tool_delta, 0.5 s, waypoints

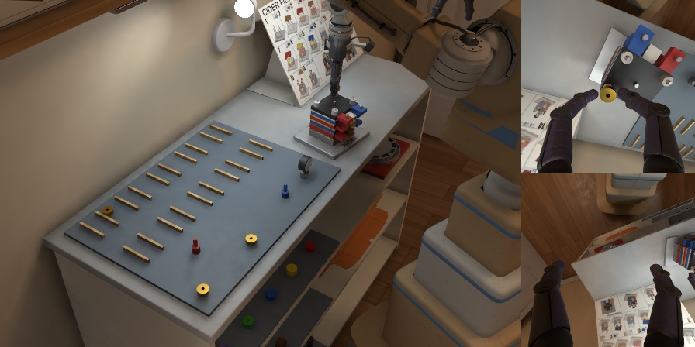R 496 605 1410, 0 100 0, -84 0 -54, 126, tips 0 -74 146, 0 74 147. L 196 739 1307, 0 100 0, -24 0 -97, 29, tips 0 23 146, 0 -23 147. Base. Camera 871, 0 62 78, 100 0 0

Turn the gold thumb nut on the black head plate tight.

R500500500500500500500 L500500500500500500476t500488497i500515496 B500500500
